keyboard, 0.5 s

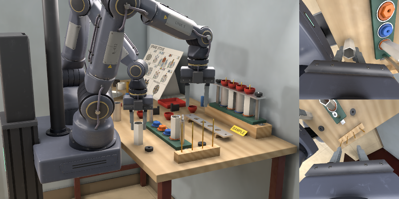R 159 342 1229, 0 100 0, 100 0 -9, 49. L -43 478 1376, 0 100 0, 100 0 2, 35. Base. Camera 549, 0 26 97, 100 0 0

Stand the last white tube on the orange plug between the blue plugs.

L> d5 r35 w6 x10
